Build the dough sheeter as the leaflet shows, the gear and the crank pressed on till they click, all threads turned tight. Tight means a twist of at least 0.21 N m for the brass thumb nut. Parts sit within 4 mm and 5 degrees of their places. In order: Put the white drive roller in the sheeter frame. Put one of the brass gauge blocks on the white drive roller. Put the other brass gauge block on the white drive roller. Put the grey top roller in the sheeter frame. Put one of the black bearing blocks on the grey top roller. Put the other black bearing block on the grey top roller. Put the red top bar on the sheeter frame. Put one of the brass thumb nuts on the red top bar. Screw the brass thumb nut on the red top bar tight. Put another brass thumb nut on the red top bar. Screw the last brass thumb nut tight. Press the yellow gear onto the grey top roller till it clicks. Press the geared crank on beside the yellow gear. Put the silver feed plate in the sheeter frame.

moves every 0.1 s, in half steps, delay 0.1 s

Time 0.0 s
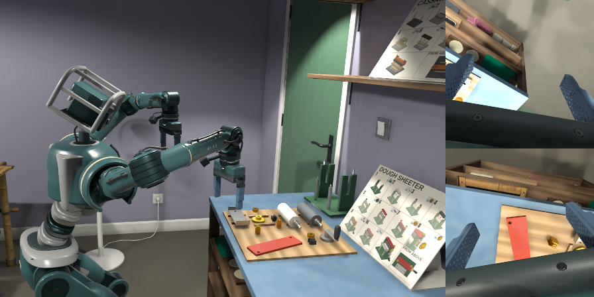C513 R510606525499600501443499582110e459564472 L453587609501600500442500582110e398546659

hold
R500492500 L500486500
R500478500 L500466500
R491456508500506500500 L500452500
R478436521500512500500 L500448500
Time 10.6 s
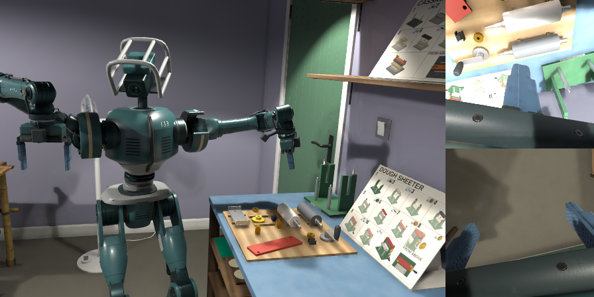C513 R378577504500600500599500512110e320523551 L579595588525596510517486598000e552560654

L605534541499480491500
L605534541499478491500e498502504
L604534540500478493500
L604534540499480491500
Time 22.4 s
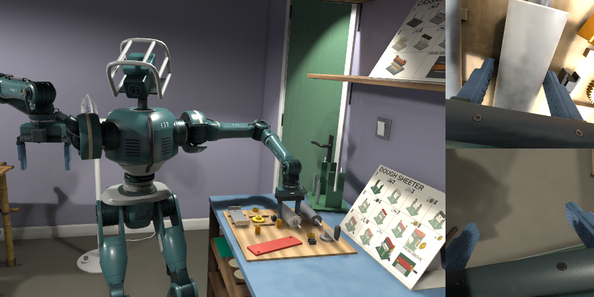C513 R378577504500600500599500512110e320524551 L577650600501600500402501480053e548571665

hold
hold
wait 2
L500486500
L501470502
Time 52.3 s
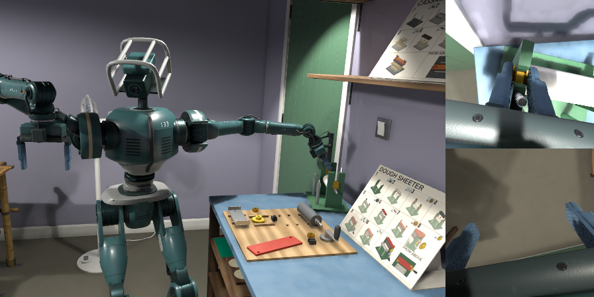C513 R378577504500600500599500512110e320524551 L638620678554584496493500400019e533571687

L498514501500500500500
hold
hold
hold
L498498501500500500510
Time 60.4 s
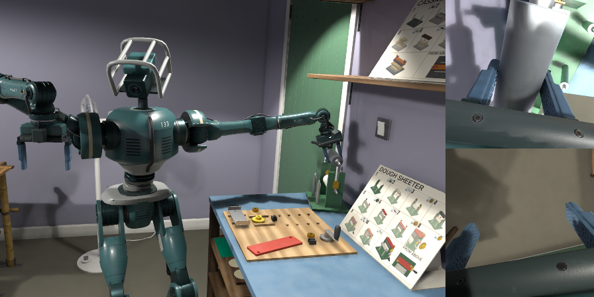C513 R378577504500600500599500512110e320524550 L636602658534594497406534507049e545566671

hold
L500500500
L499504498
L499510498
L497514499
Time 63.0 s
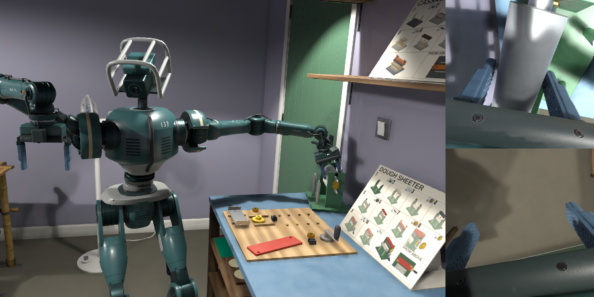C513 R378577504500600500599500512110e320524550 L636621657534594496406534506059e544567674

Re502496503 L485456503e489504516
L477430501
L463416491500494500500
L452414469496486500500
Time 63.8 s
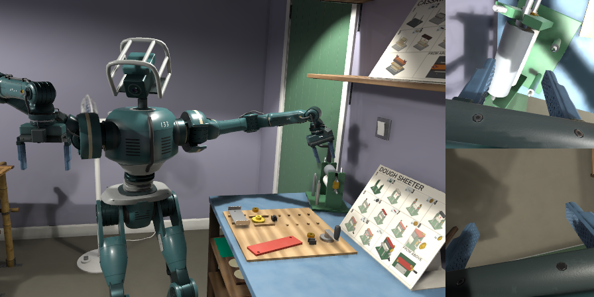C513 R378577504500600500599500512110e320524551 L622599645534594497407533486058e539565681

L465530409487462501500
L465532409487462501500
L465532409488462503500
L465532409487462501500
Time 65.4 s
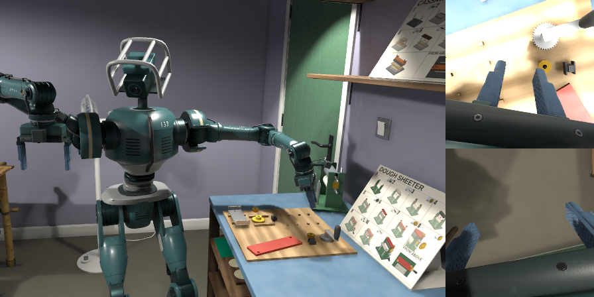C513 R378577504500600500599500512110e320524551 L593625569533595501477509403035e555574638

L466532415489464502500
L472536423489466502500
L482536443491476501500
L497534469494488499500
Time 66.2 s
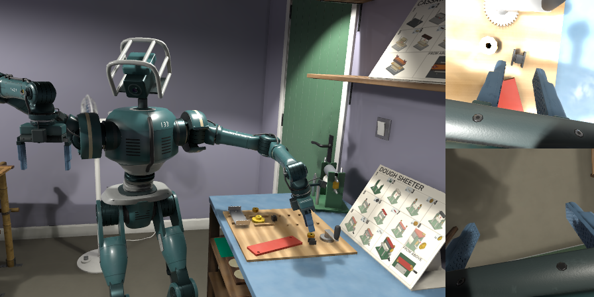C513 R378577504500600500599500512110e320524551 L587637549532595501505500400035e554579622

hold
L506514501
L510530501
L513544501
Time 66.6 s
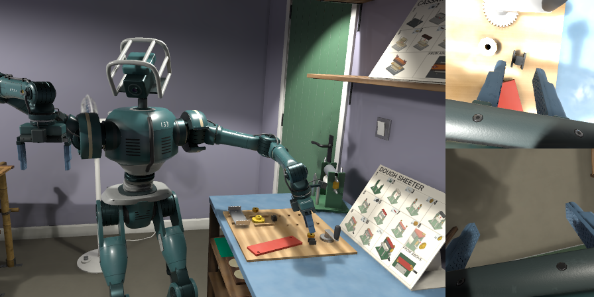C513 R378577504500600500599500512110e320524551 L588640549532595501505500400035e554580621

L516548502
L514540503
L510526501500498500500
hold
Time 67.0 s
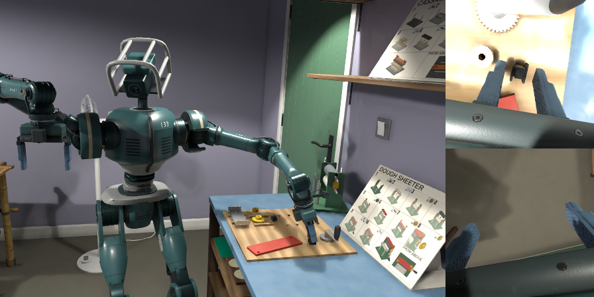C513 R378577504500600500599500512110e320524551 L591648550532595502505500400035e553583620

hold
hold
L500500500500500500472
hold
hold
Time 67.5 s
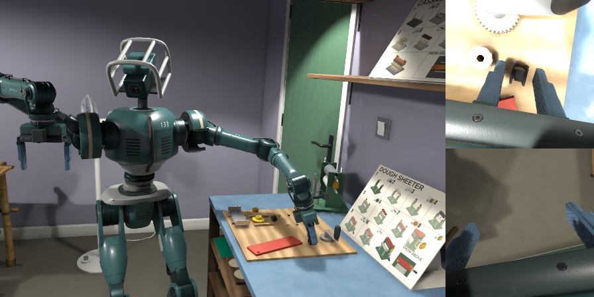C513 R378577504500600500599500512110e320524551 L591648550531595502506500400030e553583620

hold
hold
hold
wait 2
L500488500
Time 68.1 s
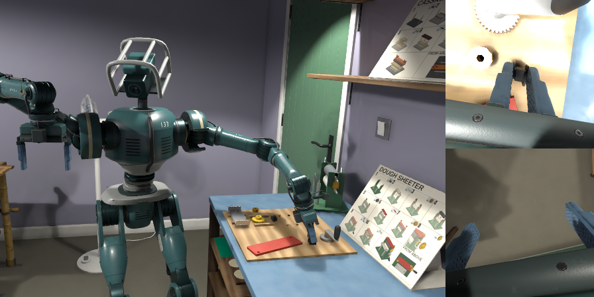C513 R378577504500600500599500512110e320524551 L591648550531595502506500400018e553583620

L501472502
L504446507
L509430518502502499500
L524424544
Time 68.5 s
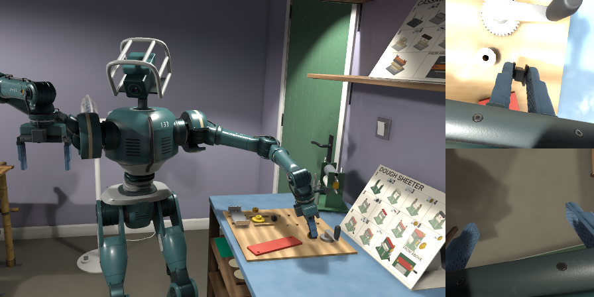C513 R378577504500600501599500512110e320524551 L592638551532595502505500400018e554580622

L536432570500504500500
L545442588
L548450593500504500500
L549454594501504502500
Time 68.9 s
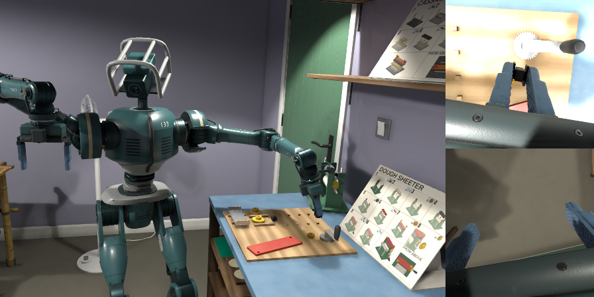C513 R378577504500600501599500512110e320524551 L600625568532595501502500400018e555574637

L549454594501504502500
L549454594500504500500
L548454596500504500500
L548454596
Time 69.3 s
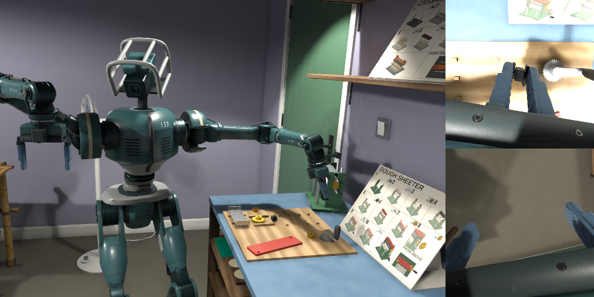C513 R378577504500600501599500512110e320524551 L610616588531595500499500400018e553571652

L549454594500504500500
L548454593500504500500
L549452594500504500500
L549452594
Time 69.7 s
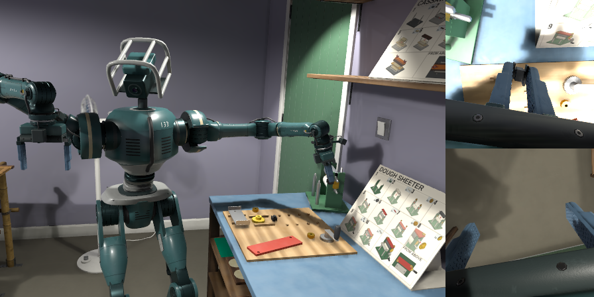C513 R378577504500600500599500512110e320524551 L620606608531595498496499400018e550568660

L549454594502504499500
L549454594502504499500
L547460591
L538492573500502500500
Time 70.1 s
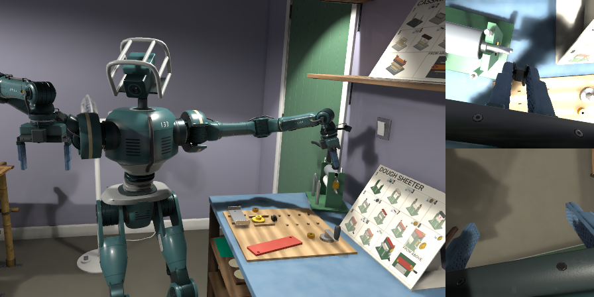C513 R378577504500600500599500512110e320524551 L630597628530595497494499400018e550567662

L528526551
L516540528502502499500
L504532509
L498518501
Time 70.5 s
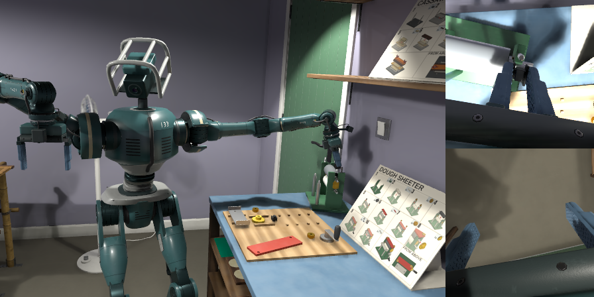C513 R378577504500600500599500512110e320524551 L634603635530595498492500400018e549567664

hold
hold
hold
L502504499
L502508499501498497500
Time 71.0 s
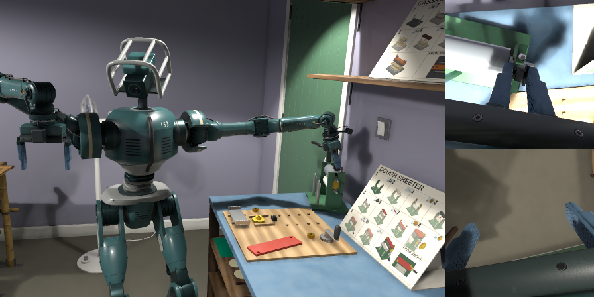C513 R378577504500600500599500512110e320524551 L634604635531595497492500400018e549567664

L502514499
L500518500
L500520500
L500520500
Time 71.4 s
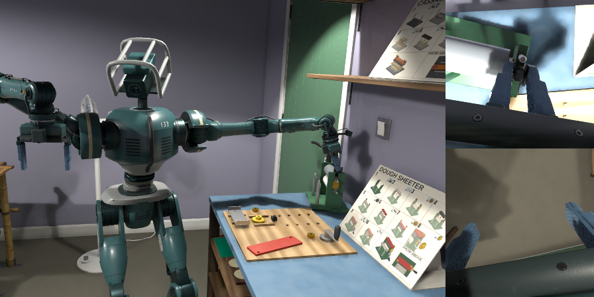C513 R378577504500600500599500512110e320524551 L634606635532595498493500400018e548567665

L500524500
L500528500
hold
hold
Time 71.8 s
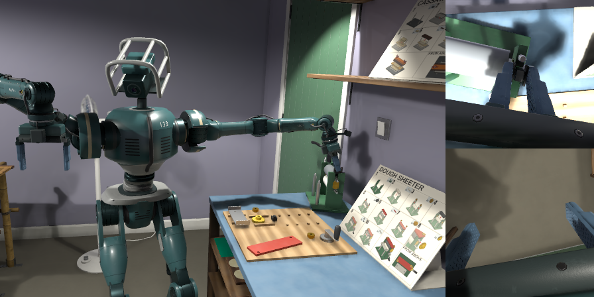C513 R378577504500600501599500512110e320524551 L634606635534594498493500400018e548567666

L500522500
L501514502
L501500502
L501488502
L500480500
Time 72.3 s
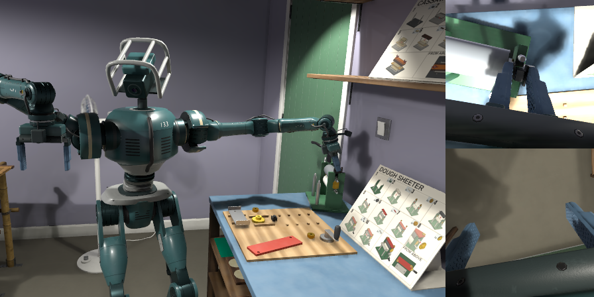C513 R378577504500600501599500512110e320524551 L634606635532595498493500400018e548568665

L499480498
L500488500
hold
hold
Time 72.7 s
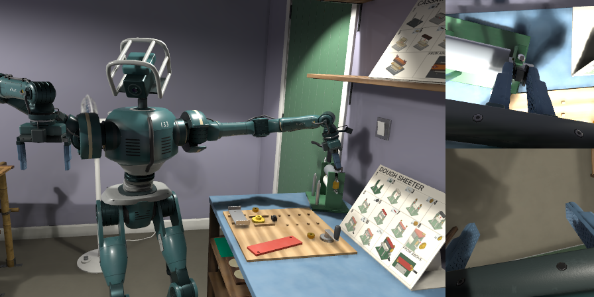C513 R378577504500600500599500512110e320524551 L634603635532595498493500400018e549567664

hold
L500504500499500498500
L500506500
L500510500500500496500
L500514500
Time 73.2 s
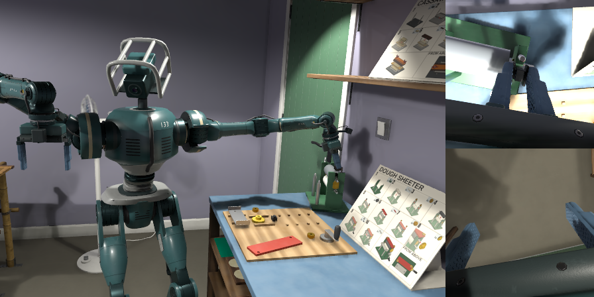C513 R378577504500600500599500512110e320524551 L634604635533595498493500400018e548567665

L498518501499500498500
L500520500
L500520500
L500516500
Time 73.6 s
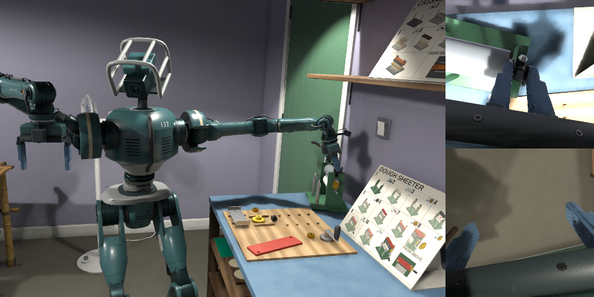C513 R378577504500600500599500512110e320524551 L634608635534594497493500400018e547567667

L500512500
L500508500
hold
hold
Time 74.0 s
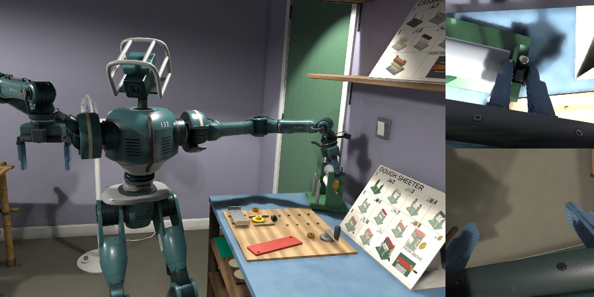C513 R378577504500600500599500512110e320524551 L634610635534594497493500400018e547567667

hold
L500500500500500500510
L500500500500500500508
hold
hold
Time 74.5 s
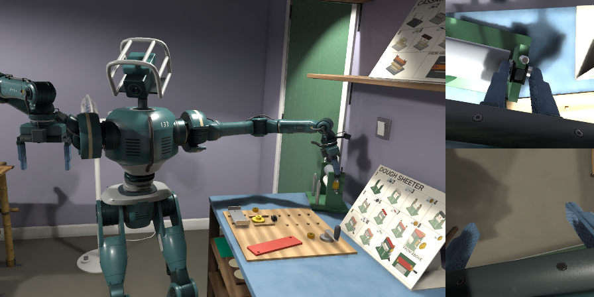C513 R378577504500600500599500512110e320524551 L634610635534594497493500400026e547567667

L497492499
L493480500
L476462496
L455446486499500503500
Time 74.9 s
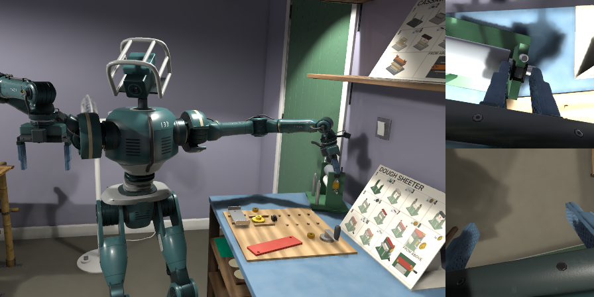C513 R378577504500600500599500512110e320524551 L633607635534594497493500400026e547567669

L432446472502500506500e489500524
L411460458501500509500e489502524
L400472448500500512500e490504521
L398476445500500512500
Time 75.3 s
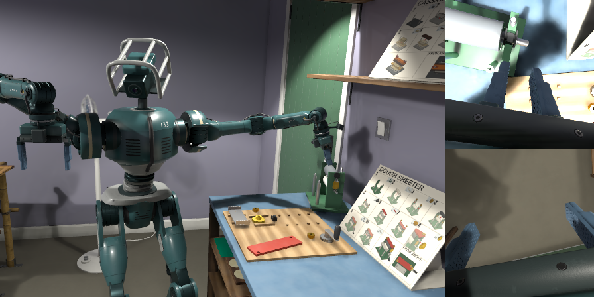C513 R378577504500600500599500512110e320524551 L618597628530595498493499400026e544567674

L398476445501500513500
L396476443501500513500
L396476443501500513500
L395476444501500513500
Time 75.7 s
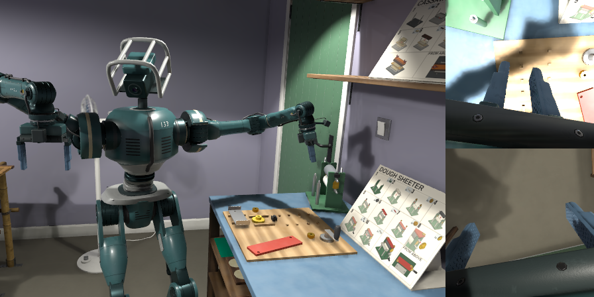C513 R378577504500600501599500512110e320524551 L596592617523597498494500400026e544567674

L395476444501500513500
L396478443501500513500
L416482454500500512500
L448488472
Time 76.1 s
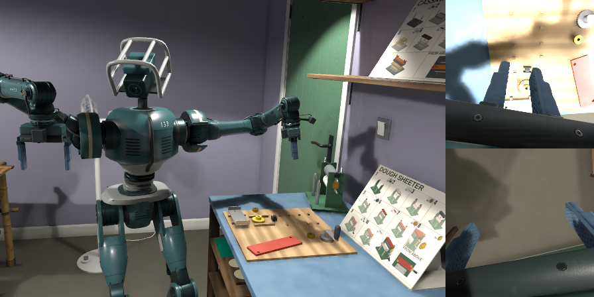C513 R378577504500600500599500512110e320524551 L575587605515599499494500400026e547566669

L472494482499500506500
L480496487e503496491
L481496489e503496491
L482496490499502503500e505500490
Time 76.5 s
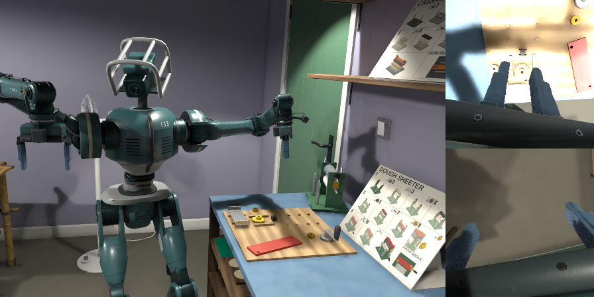C513 R378577504500600500599500512110e320523551 L569585602512599499494500400026e548566667

L482496490500500504500e502502492
Re501498502 L482496490e501482497
L480496491501500502500e501494494
Re501502502 L479496490501500502500e498476501
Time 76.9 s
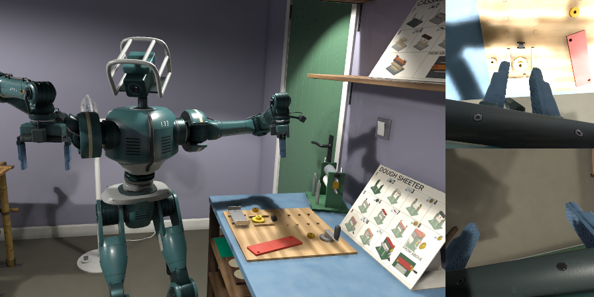C513 R378577504500600501599500512110e320523551 L566584600510599499494500400026e548565666

L474494486e497474499
L451486472502502506500e489422502
L414476451501502509500e478370495
L383470430501504513500
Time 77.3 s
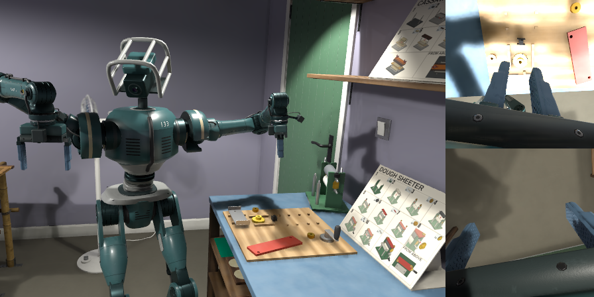C513 R378577504500600500599500512110e320523551 L562584599509600499495499400026e546558667

L366468418503506515500
L381476427503504512500
L431486459501500509500
L475494487
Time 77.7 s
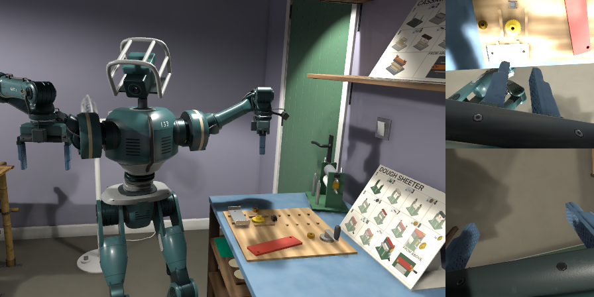C513 R378577503500600501599500512110e320524551 L540578586502600501493501400026e542533659

L492498498498500504500
hold
hold
hold
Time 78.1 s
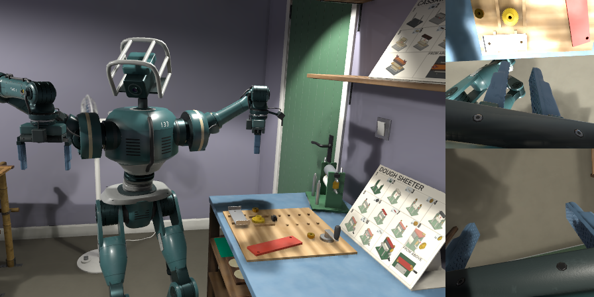C513 R378577504500600501599500512110e320524551 L539577585500600500493500400026e541533659

B498501502
B491502509
B482504518
B473506527
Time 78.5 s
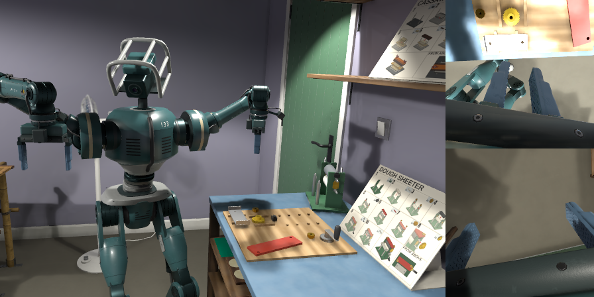C513 R380577505500600501599500514110e321524552 L539578589500600500495500400026e539533666

B465508536
B457510544
B450511551
B444512556
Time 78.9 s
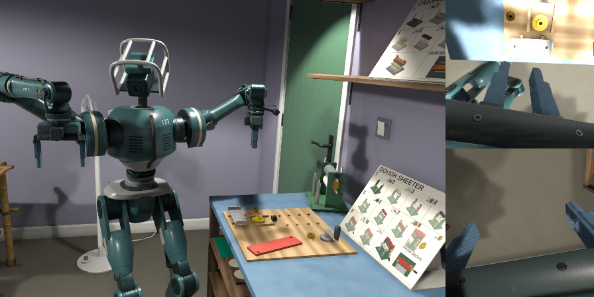C513 R388577517500600501597500525110e325524557 L537578618500600500506500400026e528533697

B439512562
B435513566
B432514569
B430514570
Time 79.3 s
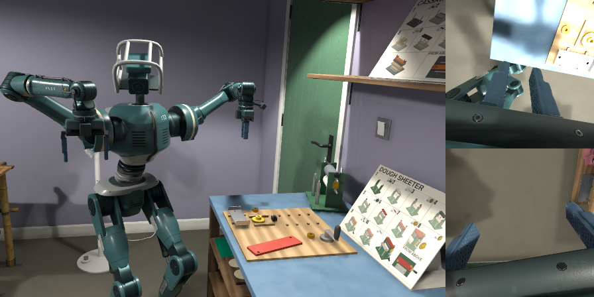C513 R399577538500600501591500542110e330523566 L527577665500600500524500403026e503533742

B429514572
B430513571
B432513569
B435513566
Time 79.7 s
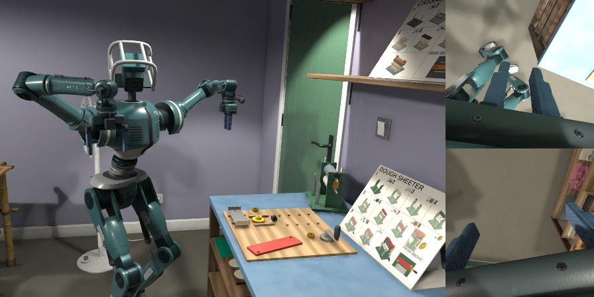C513 R407577564499600500580500560110e333523577 L506577715500600500544500410026e466533785

B439512562
B444511556
B451511550
B458510543
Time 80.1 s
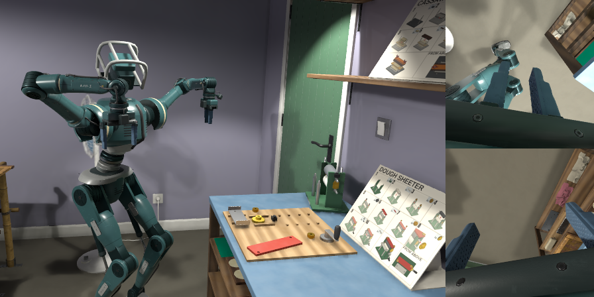C513 R409577587499600500568500573110e334523586 L479577752500600500559500419026e430533813

B465508536
B474506527
B483504518
B492502509
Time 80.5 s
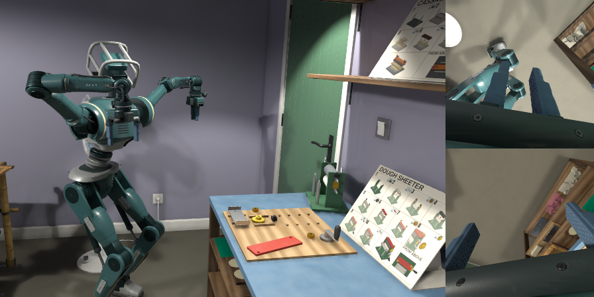C513 R408577599500600500561500579110e334524591 L462577771500600500567499425026e410533825

B500501506
B509501512
B517501523
B526502535
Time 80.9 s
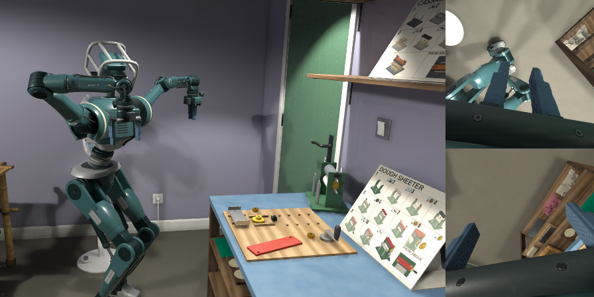C513 R413577601500600500558500581110e342524590 L462577774500600500569500428026e409533827

B533503546
B540504556
B545504564
B550505571
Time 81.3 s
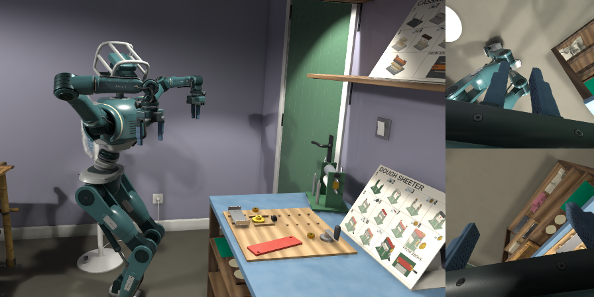C513 R442577607500600500546500589110e376524586 L466577786500600500578500438026e406533831

B553506576
B556506579
B558506581
B558507581
